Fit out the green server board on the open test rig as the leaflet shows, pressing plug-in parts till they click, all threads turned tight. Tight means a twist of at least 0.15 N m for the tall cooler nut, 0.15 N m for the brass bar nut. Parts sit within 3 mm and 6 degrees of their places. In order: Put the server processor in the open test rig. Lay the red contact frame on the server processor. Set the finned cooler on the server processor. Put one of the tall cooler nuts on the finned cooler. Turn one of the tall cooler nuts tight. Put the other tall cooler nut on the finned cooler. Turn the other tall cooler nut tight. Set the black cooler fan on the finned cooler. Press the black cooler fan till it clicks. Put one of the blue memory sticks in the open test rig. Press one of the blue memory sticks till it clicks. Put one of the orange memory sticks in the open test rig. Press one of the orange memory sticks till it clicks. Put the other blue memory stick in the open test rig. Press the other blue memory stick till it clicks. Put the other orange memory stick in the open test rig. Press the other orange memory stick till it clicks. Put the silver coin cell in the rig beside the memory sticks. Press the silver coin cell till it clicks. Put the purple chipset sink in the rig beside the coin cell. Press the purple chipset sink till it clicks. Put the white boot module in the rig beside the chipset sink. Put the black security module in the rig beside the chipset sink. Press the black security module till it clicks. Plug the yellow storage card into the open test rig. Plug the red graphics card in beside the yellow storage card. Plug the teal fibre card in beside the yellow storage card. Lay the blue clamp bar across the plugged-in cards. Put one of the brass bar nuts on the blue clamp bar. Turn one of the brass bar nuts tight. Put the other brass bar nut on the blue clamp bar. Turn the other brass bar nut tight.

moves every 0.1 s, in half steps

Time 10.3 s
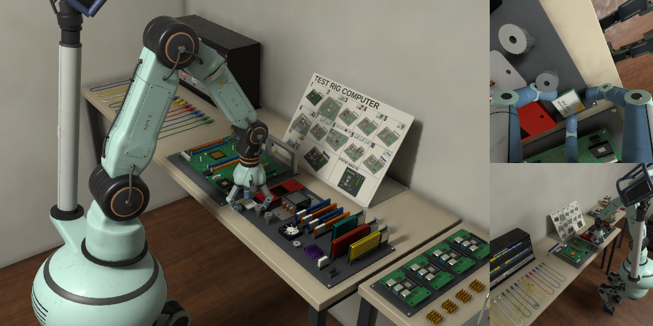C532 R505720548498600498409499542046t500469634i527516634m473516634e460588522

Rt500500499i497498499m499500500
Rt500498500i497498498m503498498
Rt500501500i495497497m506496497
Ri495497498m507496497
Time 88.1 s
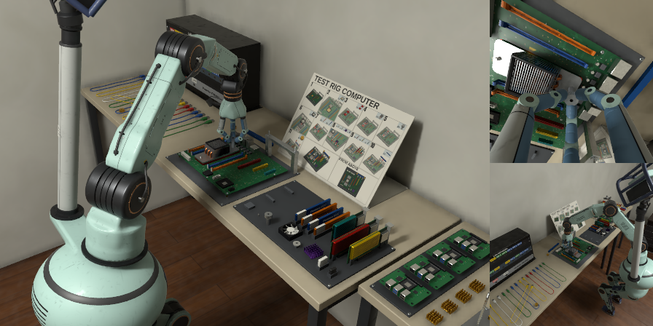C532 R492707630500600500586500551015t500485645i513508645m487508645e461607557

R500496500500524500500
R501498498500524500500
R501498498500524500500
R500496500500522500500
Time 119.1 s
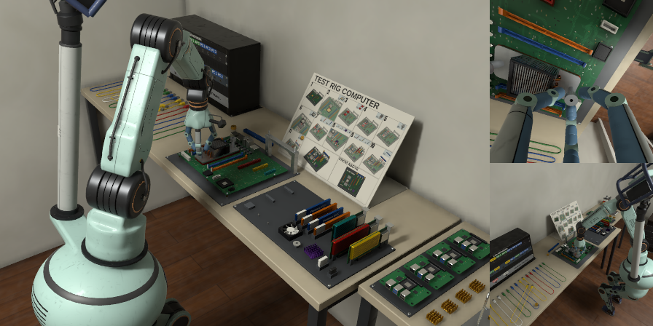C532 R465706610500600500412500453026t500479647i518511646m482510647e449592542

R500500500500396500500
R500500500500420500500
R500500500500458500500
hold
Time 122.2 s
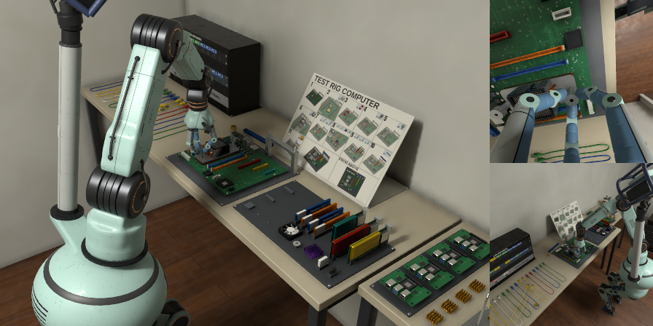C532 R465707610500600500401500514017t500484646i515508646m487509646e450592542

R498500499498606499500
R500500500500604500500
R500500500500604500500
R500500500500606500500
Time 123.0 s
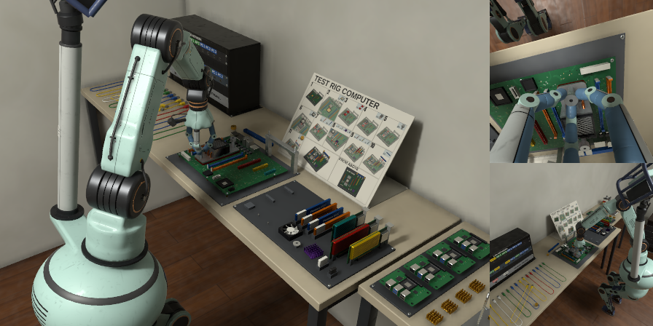C532 R465707610500600500523500597017t500484646i514508646m486508646e450593542

R499498502500606500500
R499498502500606500500
R500500500501604498500
R500500500501604498500i491495496m510494495
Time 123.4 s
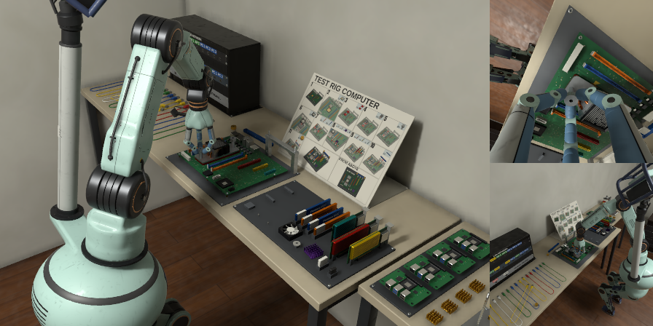C532 R465707610500600500585500553017t500484646i514508646m485507646e449593542

R500498500500604500500
R500498500500606500500
R499500502500604500500
R499500502500604500500
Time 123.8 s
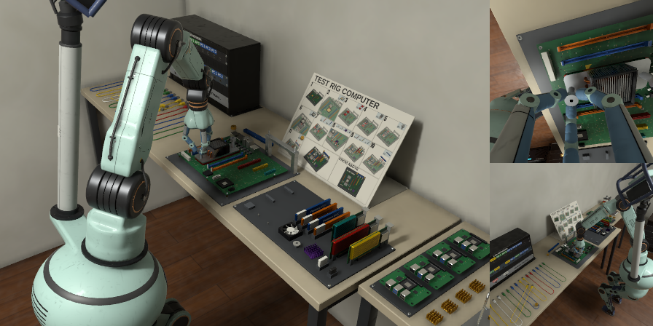C532 R465707610500600499598500478017t500484646i514508646m486508647e450593542

R500498500501604498500
R500498500501606498500
R500500500500606500500
R500500500500604500500
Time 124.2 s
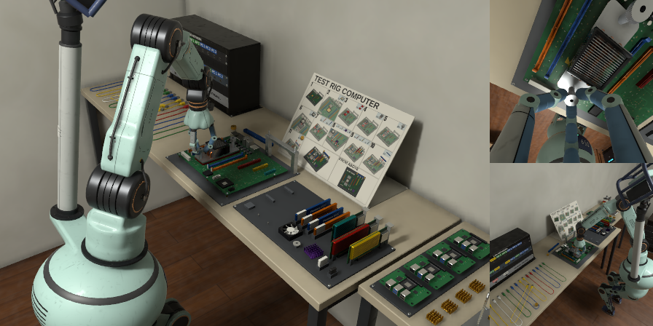C532 R465707610500600500561500421017t500484646i515508646m486508647e450593542

R500498500500604500500
R500498500500582500500
R500500500500540500500
hold
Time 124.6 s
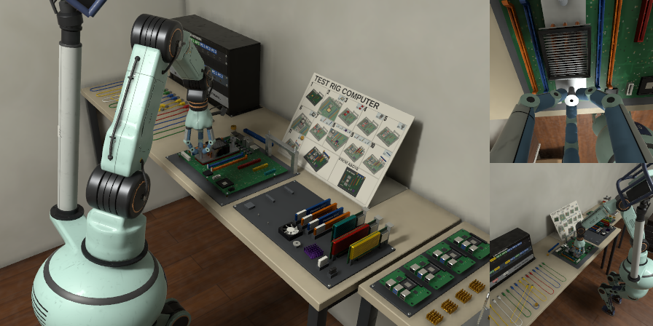C532 R465707610499600500500500400017t500484646i515508646m486508647e450593542

hold
Rt500506497i492496496m507494496
R500498500t500502499i497499499m502498499
Rt500499500i501501500m499501500
Rt500497500i503502500m497502500
Rt500497500
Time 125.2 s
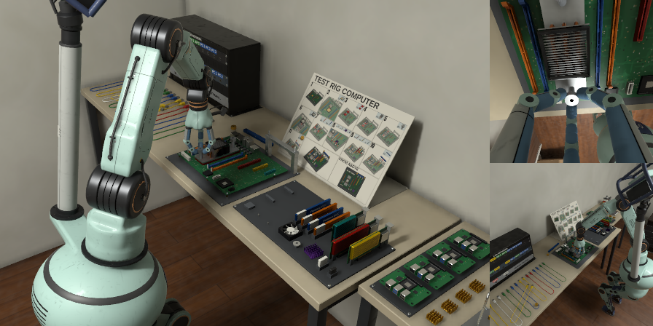C532 R465706610499600500500500400020t500483646i516509647m485509647e450593542

hold
R498500499500494500500m498501500
R498500499500458500500t500499500m499500500
R500500500500418500500m499500500
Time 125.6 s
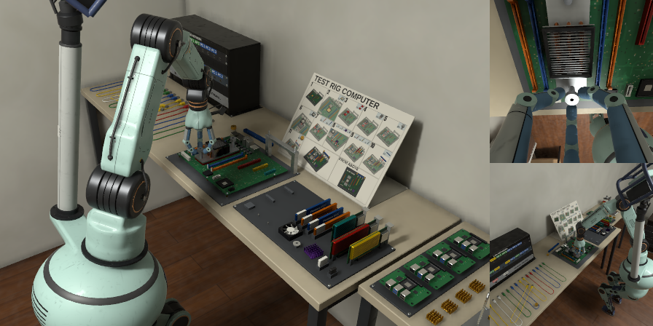C532 R465706610500600500513500401025t500480646i518510646m482511647e449592542

R500500500500398500500
R500500500500394500500
R500500500500396500500
R500500500500396500500
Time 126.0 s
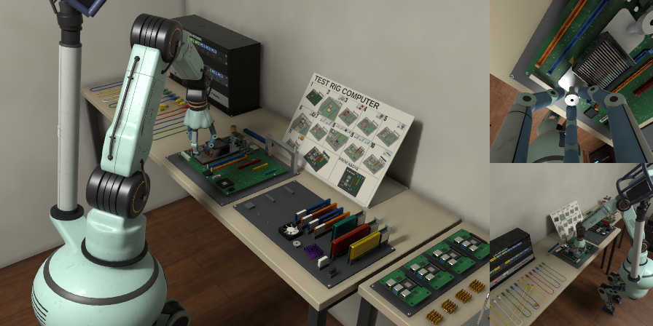C532 R465706610500600500572500430026t500479646i518510646m482510647e449592542

R500500500500396500500
R500500500500396500500
R500500500499396502500
R500500500499396502500
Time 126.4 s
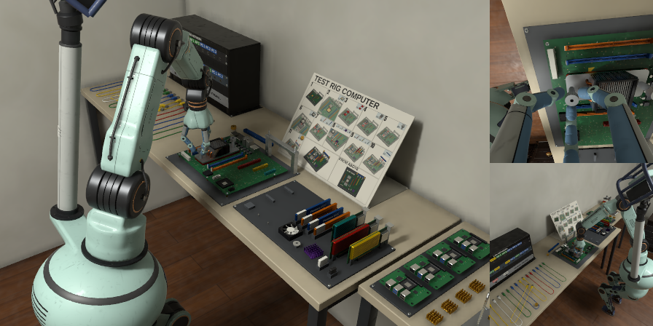C532 R465706610500600500599500511026t500479646i518510646m482510647e449592542

R502500501500396500500
R500500500500394500500
R500500500500396500500
R500500500500394500500
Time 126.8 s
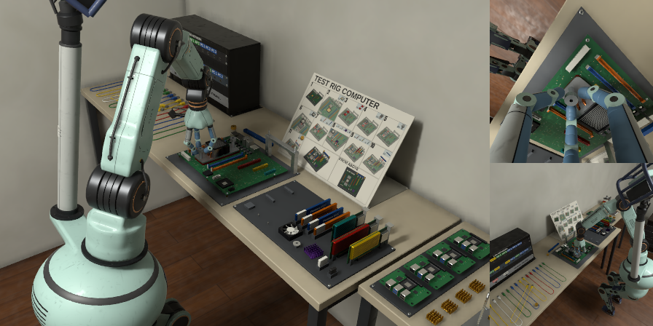C532 R465706610500600500563500578026t500479646i518510646m482510647e449592542

R500500500499396502500
R500500500499396502500
R500500500500394500500
R500500500500396500500
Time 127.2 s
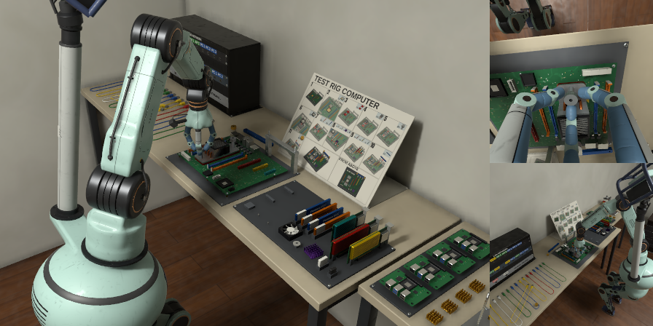C532 R465706610500600500490500599026t500479646i518510646m482510647e449592542

R500500500500396500500
R500500500500396500500
R500500500500396500500
R500500500500396500500
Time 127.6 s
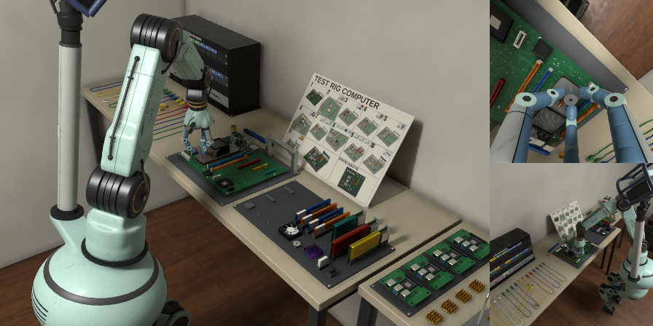C532 R465706610500600500429500571026t500479646i518510646m482510647e449592542

R500500500500396500500
R500500500500396500500
R500500500500396500500
R500500500500394500500
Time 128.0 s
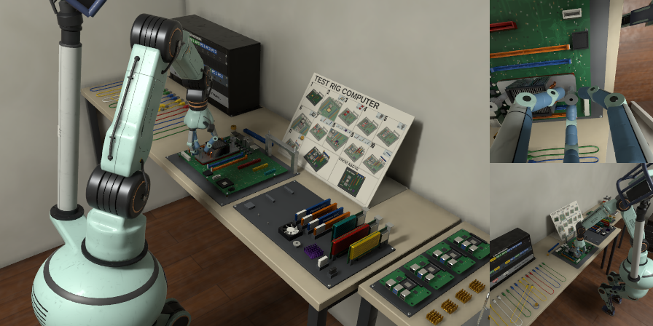C532 R465706610500600500400500491026t500479646i518510646m482510647e449592542

R500500500500394500500
R500500500500394500500
R500500500500396500500
R500500500500404500500
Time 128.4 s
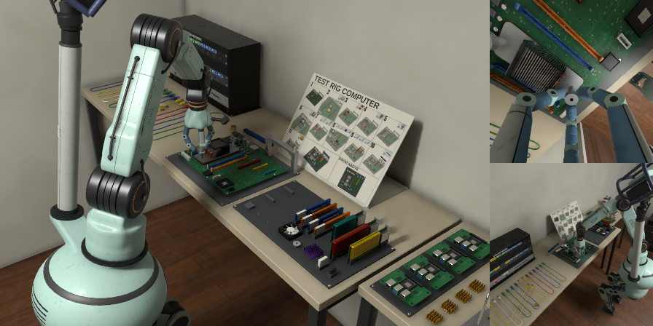C532 R465706610500600500429500430026t500479646i518510646m482510647e449592542

R500500500500438500500
R500500500500476500500
hold
hold
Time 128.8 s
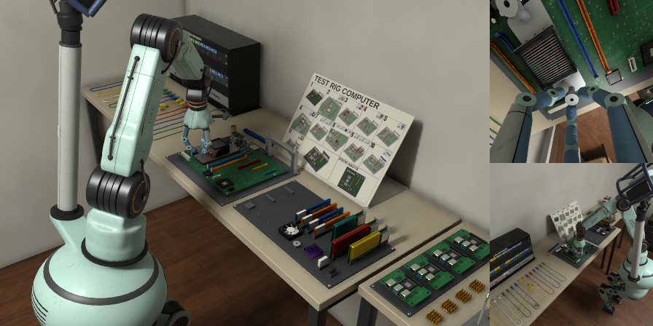C532 R465706610500600500460500409026t500479646i518510646m482510647e449592542

R500502500t500505500i496498500m504497500
hold
Ri496498500m504497500
R500500500500508500500t500499500i501500500m505498500
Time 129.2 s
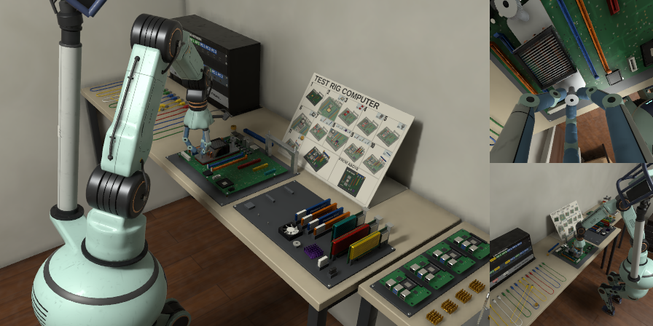C532 R465706610500600500459500409020t500483647i516509647m485508647e449592542

R500500500500544500500t500503499i497498498m504498498
R500502500500582500500t500506497i492495496m507496496
R502502501500600500500t500509496i488494494m509494494
R503500499500604500500t500509496m509493495
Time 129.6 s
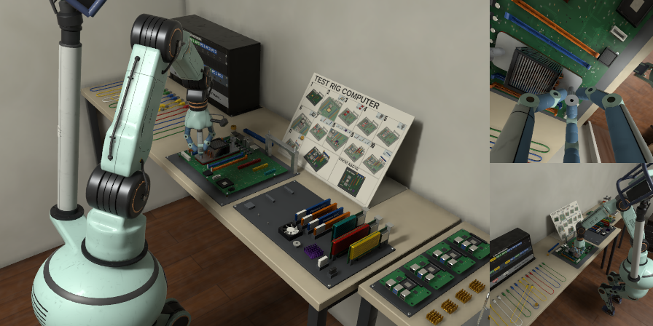C532 R465707610500600500420500440017t500484646i515508646m487509646e449593542

R500500500500606500500m509493495
R500500500500604500500
R500498500500606500500
R500498500500604500500m509493494
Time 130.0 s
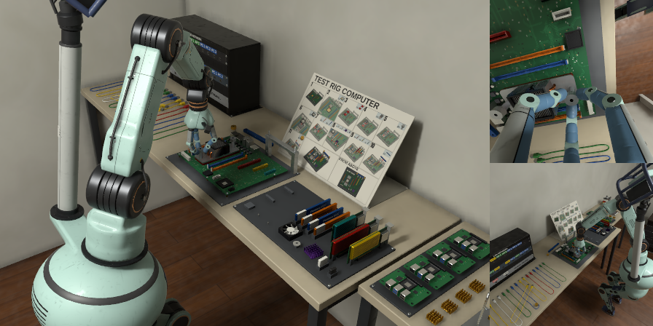C532 R465707610500600500401500514017t500484646i515508646m487508646e450593542

R500500500500606500500
R500500500500606500500
R500498500500606500500
R498498499500604500500
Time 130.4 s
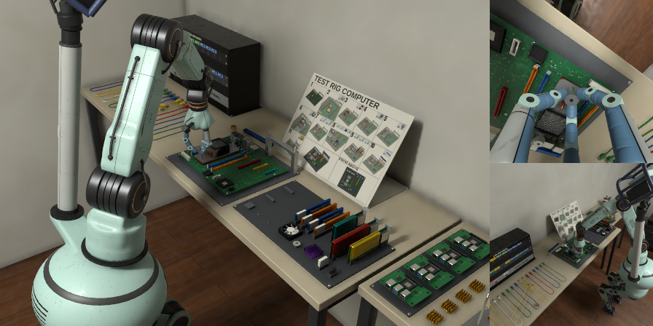C532 R465707610500600500447500585017t500484646i515508646m487508646e450593542

R498500499500604500500
R500500500500606500500
R500498500500604500500m509492495
R500498500500606500500
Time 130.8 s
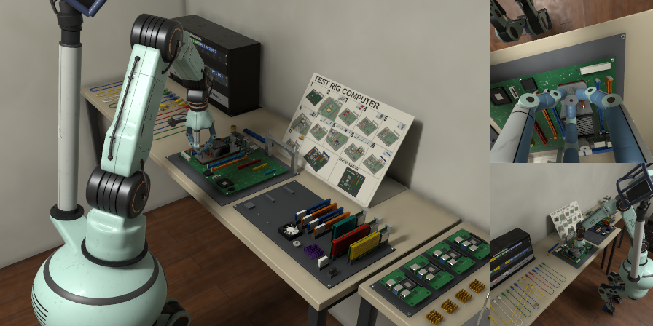C532 R465707610500600500513500599017t500484646i514508646m486508646e450593542

R500498500500606500500
R500498500500606500500
R500500500500606500500
R500500500500604500500
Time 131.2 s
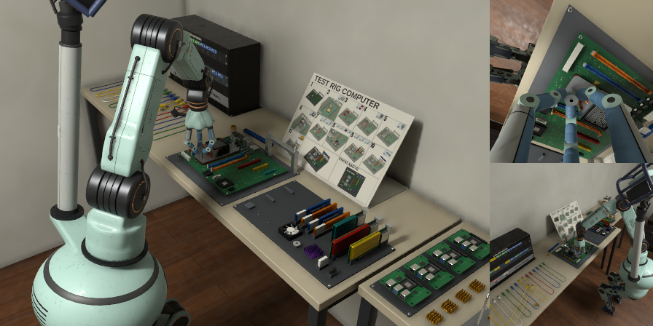C532 R465707610500600500585500553017t500484646i514508646m486507646e450593542

R499498502500604500500
R499498502500606500500
R500498500501606498500
R500498500501606498500t500509496i492494496
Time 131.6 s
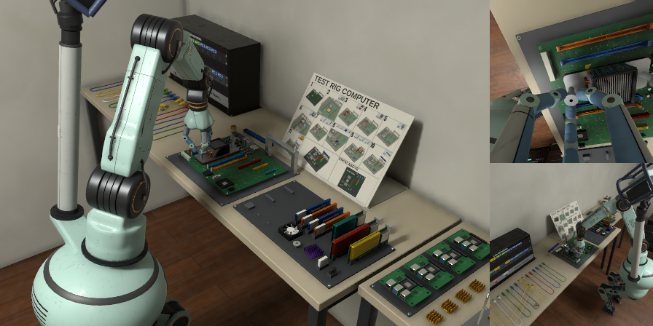C532 R465707610500600500597500477017t500484646i514508646m486507646e450593542

R500498500500604500500
R500500500500604500500
R499500502500604500500
R499498502500604500500
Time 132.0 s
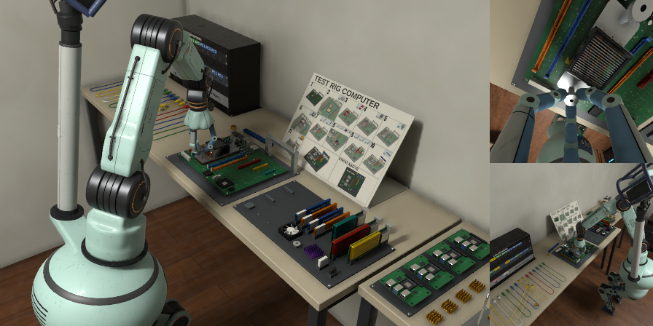C532 R465707610499600500554500416017t500484646i514508646m486508646e450593542

R500498500500604500500
R500498500501598498500
R500498500501562498500
R500498500500522500500
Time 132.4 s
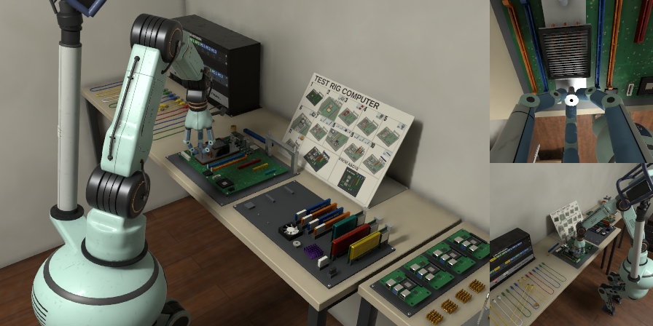C532 R465707610500600500500500400017t500484646i514508646m486508646e449592542

Rt500507497i492495496m508493495
Rt500506497i494496497m506494496
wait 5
Rt500503499i497498499m503497498
R500498500500494500500t500501500i499500500m501500500
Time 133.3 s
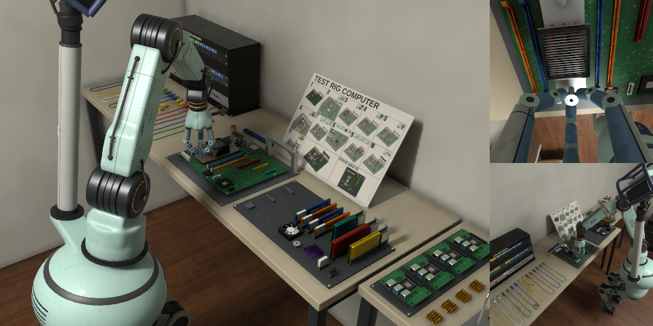C532 R465707610500600500501500400018t500483646i515509647m485508646e449592542

R500498500500458500500t500498500i502501500m498501500
R500498500500418500500t500497500i503501500m497501500
R500498500500398500500
R500500500500398500500
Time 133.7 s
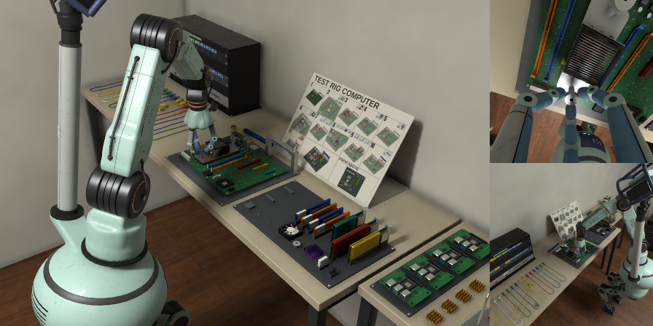C532 R465706610500600500557500418024t500480647i517510647m483509647e449592542

R500502500500396500500m499501500
R500502500500394500500t500499500
R500500500500396500500i500501500m500501500
R500500500499394502500m500501500
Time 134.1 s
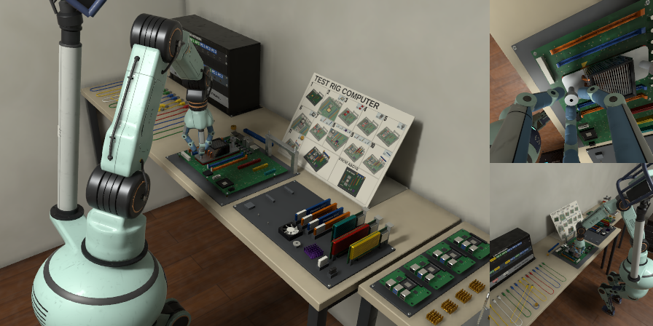C532 R465706610500600500596500472025t500479647i518510647m482510647e449592542

R500500500499394502500
R500500500500396500500
R500500500500396500500
R500500500500396500500
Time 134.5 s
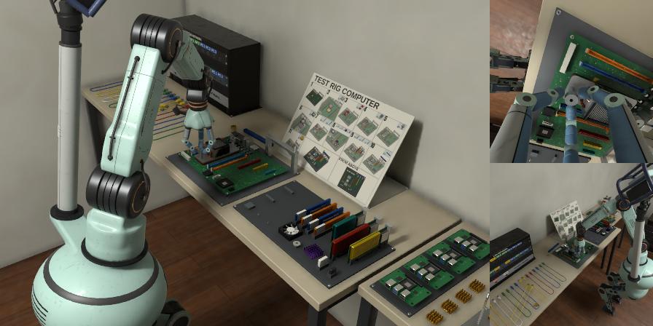C532 R465706610500600500583500556026t500479647i518511647m482510647e449592542

R502500501500396500500
R500500500500396500500
R500500500500398500500
R500500500500396500500
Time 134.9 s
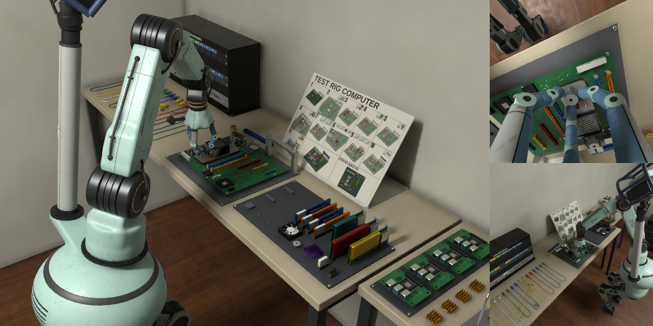C532 R465706610500600500520500598026t500479647i518511647m482510647e449592542

R500500500500394500500
R500500500500394500500
R500500500500396500500
R500500500500396500500
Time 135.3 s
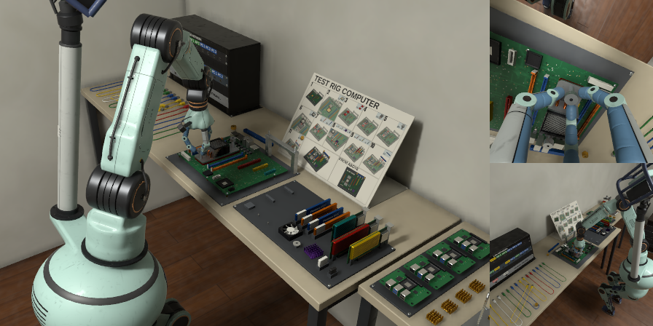C532 R465706610500600500445500583025t500479647i518511647m482510646e449592542

R500500500500394500500
R500500500500394500500
R500500500500396500500
R500500500500396500500
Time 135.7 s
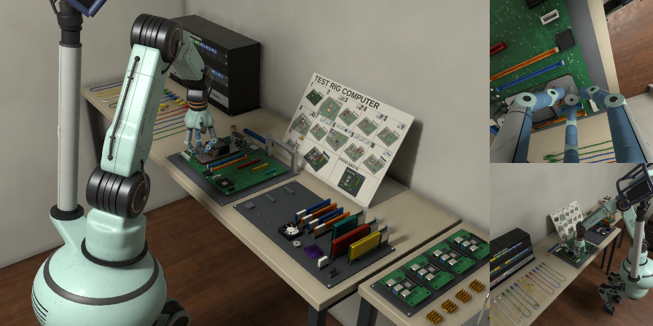C532 R465706610500600500402500519025t500479647i518511647m482510646e449592542

R500500500500398500500
R500500500500396500500
R500500500500396500500
R500500500500394500500
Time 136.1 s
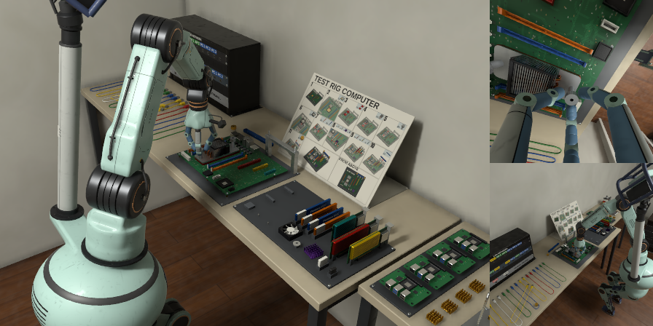C532 R465706610500600500416500445025t500479647i518511647m482510646e450592542

R500500500500396500500
R500500500500402500500
R500500500500440500500
R500500500500476500500
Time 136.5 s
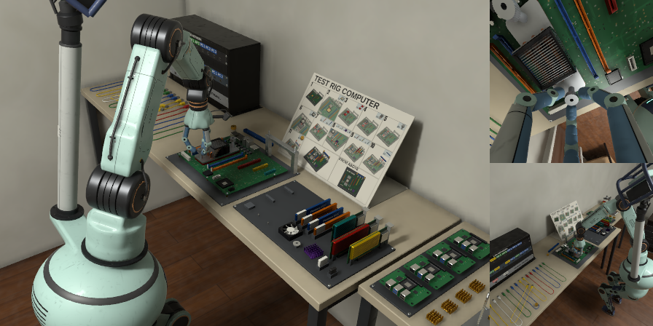C532 R465706610500600500457500409025t500479647i518511647m482510646e450593542

hold
hold
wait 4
R500502500
hold
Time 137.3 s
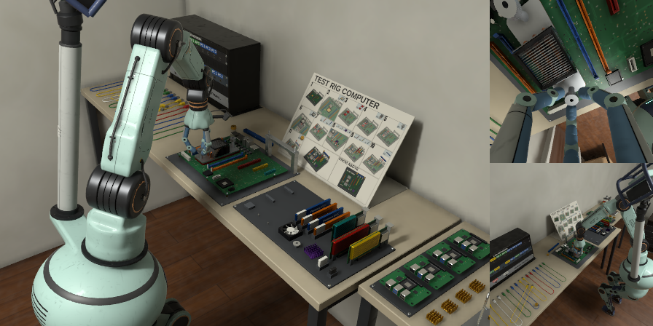C532 R465707610500600500459500409025t500479647i518511647m482510646e450593542

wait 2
Rt500505500i496497500m504498500
hold
Rt500505500i495497500m504498500
Rt500501500i499499500m501500500
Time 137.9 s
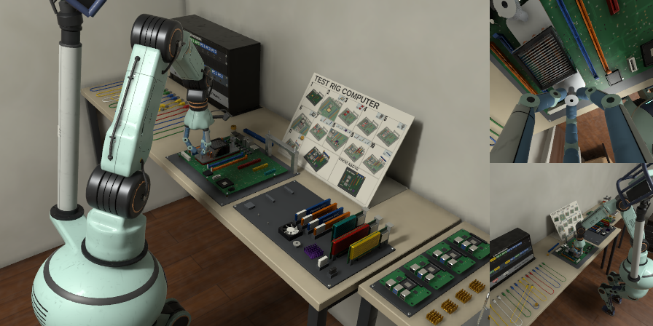C532 R465707610500600500459500409017t500484646i514508646m485508646e450593542

Rt500504498i495497497m505497497
Rt500507496i491494494m509495495
Rt500509495i488493493m511493494
hold
R500498500
Rt500508497m511495495
R500498500500524500500
R500498500500566500500
R500498500500596500500
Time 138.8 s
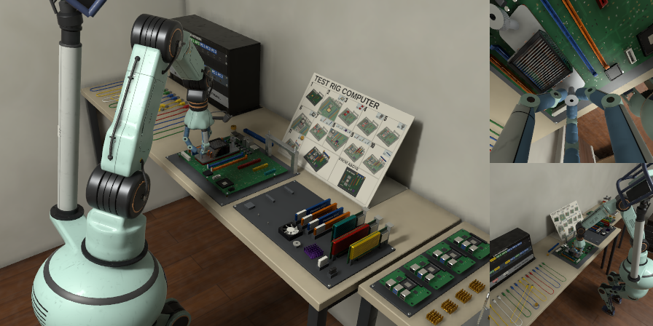C532 R465707610500600500440500420017t500484646i515508646m486509646e450593542

R500498500501606498500m509493495
R500498500501608498500
R500498500500608500500
R500498500500606500500
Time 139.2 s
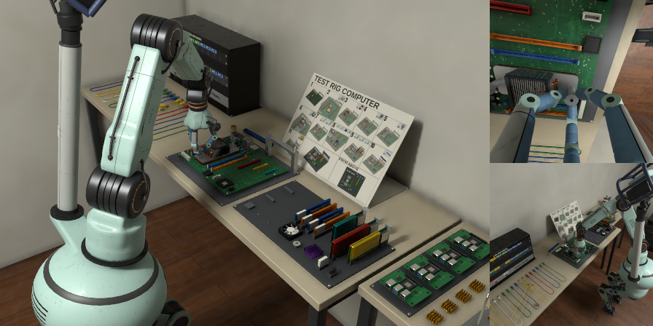C532 R465707610500600500401500488017t500484646i515508646m486509646e450592542

R500498500500606500500
R500498500500608500500t500508496i488496495m509493495
R500498500500608500500
R500498500500608500500
